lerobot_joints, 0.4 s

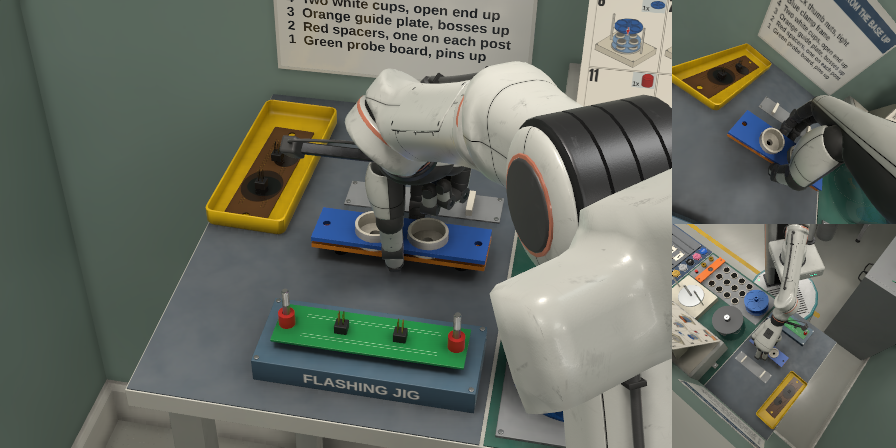R joints 26 17 105 -46 34 49, 614 -319 30, 0 0 -100, 57 -82 0, 52, tips 22 31 176, 33 104 178, 9 104 178, -14 57 88, -30 57 79. Torso joints 366. Base. Camera -105 412 892, 58 -51 -63, -68 -74 -3
{"j1.pos": 25.7, "j2.pos": 17.2, "j3.pos": 105.2, "j4.pos": -46.2, "j5.pos": 34.2, "j6.pos": 49.4, "grip.pos": 38, "thumb_x.pos": 21.6, "thumb_y.pos": 30.6, "thumb_z.pos": 176.5, "index_x.pos": 33.3, "index_y.pos": 104.3, "index_z.pos": 178.1, "middle_x.pos": 8.6, "middle_y.pos": 104.0, "middle_z.pos": 177.9, "ring_x.pos": -13.7, "ring_y.pos": 57.1, "ring_z.pos": 88.0, "little_x.pos": -29.6, "little_y.pos": 56.6, "little_z.pos": 79.0, "t1.pos": 365.6, "forward.pos": 0.0, "left.pos": 0.0, "turn_left.pos": 0.0}

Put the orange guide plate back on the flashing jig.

{"j1.pos": 25.2, "j2.pos": 14.2, "j3.pos": 104.6, "j4.pos": -44.0, "j5.pos": 37.9, "j6.pos": 44.9, "grip.pos": 28, "thumb_x.pos": 22.6, "thumb_y.pos": 55.3, "thumb_z.pos": 170.5, "index_x.pos": 32.4, "index_y.pos": 90.3, "index_z.pos": 175.7, "middle_x.pos": 8.7, "middle_y.pos": 91.0, "middle_z.pos": 174.7, "ring_x.pos": -13.7, "ring_y.pos": 58.0, "ring_z.pos": 82.6, "little_x.pos": -29.6, "little_y.pos": 57.8, "little_z.pos": 74.8, "t1.pos": 365.7, "forward.pos": 0.2, "left.pos": 0.0, "turn_left.pos": 0.0}
